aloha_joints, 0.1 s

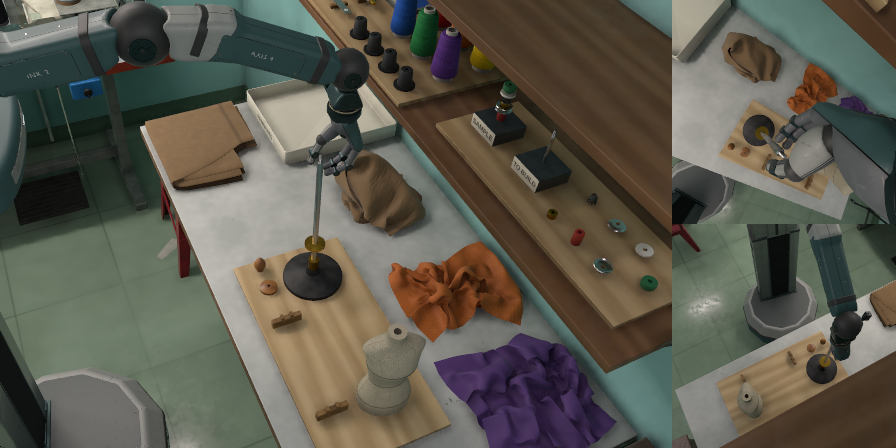R joints 1 70 42 68 0, 701 -1 381, -60 2 -80, 80 -2 -60, 28, tips 16 25 124, 24 68 125, 6 68 125. Torso joints 968. Camera 410 -994 1317, 22 65 -73, 97 -25 7
[0.025, 1.221, 0.730, 1.192, 0.005, 0.29, 0.016, 0.025, 0.124, 0.024, 0.068, 0.125, 0.006, 0.068, 0.125, 0.968]

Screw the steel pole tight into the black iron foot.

[-0.005, 1.234, 0.705, 1.204, -0.506, 0.30, 0.015, 0.025, 0.124, 0.023, 0.069, 0.125, 0.006, 0.068, 0.125, 0.968]
